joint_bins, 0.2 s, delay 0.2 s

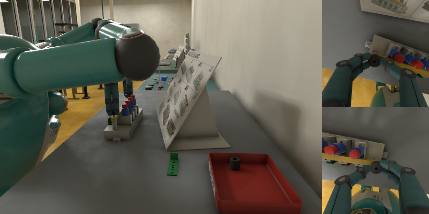R joints 113 52 -60 130 104 -98 -161, 337 -60 97, 0 1 -100, -8 -100 -1, 20, tips 0 -19 145, 12 18 146, -12 19 147. L joints 132 75 -91 125 110 -81 163, 408 159 97, 0 0 -100, -3 -100 0, 19, tips 0 18 145, 12 -17 147, -12 -18 147. Torso joints 389. Base. Camera 321 -855 317, 21 94 -27, 98 -22 -2

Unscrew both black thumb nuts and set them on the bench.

130 131 131 128 133 126 128 10 128 128 128 128 128 128 128 128 128 130 129 130 124 132 124 122 8 128 128 128 128 129 127 128 128 128 128 128 128 128
